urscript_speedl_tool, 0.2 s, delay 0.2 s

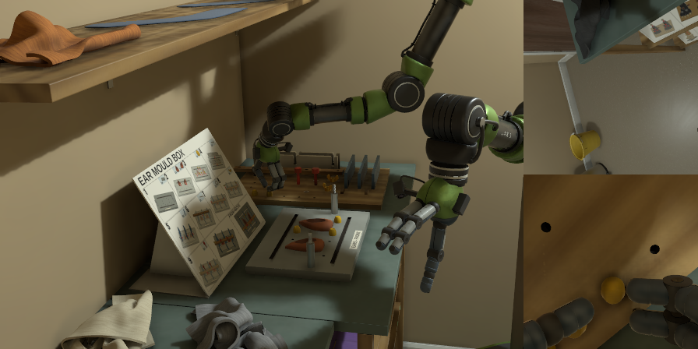R -12 652 1831, 0 100 0, 58 0 -82, 22, tips 0 -20 130, 12 19 131, -12 19 131. L 203 456 908, -52 69 -50, 50 72 48, 126, tips 0 75 145, 12 -74 147, -12 -74 147. Base. Camera 690, -2 31 95, 100 5 0

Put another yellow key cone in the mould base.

speedl(in_tool([0.001, 0.001, 0.024, 0.00, 0.00, 0.00]), a=5) # right
rq_move(211) # right
set_thumb([0.000, 0.000, 0.000]) # right
set_index([0.000, 0.000, 0.000]) # right
set_middle([0.000, 0.000, 0.000]) # right
speedl(in_tool([0.000, 0.000, 0.000, 0.00, 0.00, 0.00]), a=5) # left
rq_move(0) # left
set_thumb([0.000, 0.000, 0.000]) # left
set_index([0.000, 0.000, 0.000]) # left
set_middle([0.000, 0.000, 0.000]) # left
set_base([0.000, 0.000, 0.00])
